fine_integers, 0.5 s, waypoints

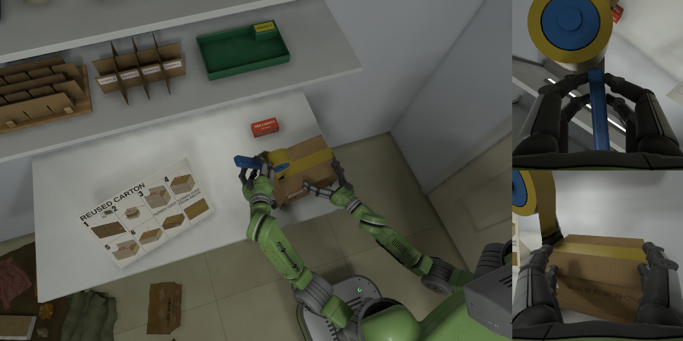R 582 62 212, 95 30 -10, 30 -95 0, 126, tips 18 -74 146, 18 74 147, -18 74 146, -18 -74 147. L 632 302 372, 89 -27 -36, 3 83 -56, 15, tips 19 14 146, 18 -18 146, -18 -15 145, -18 17 147. Base. Camera 202 478 1335, 39 -16 -91, -36 -93 1
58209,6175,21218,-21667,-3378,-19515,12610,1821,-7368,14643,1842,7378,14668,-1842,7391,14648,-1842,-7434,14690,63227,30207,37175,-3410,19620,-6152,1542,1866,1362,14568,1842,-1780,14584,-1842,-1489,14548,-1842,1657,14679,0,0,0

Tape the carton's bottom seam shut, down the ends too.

58450,5913,20274,-21917,-3302,-19422,12610,1819,-7439,14652,1842,7363,14674,-1842,7662,14574,-1842,-6840,14921,62773,34658,35344,-5459,19016,-8211,39,1831,-1075,13198,1842,1915,12590,-1842,1726,12836,-1792,-1860,12699,0,18,0
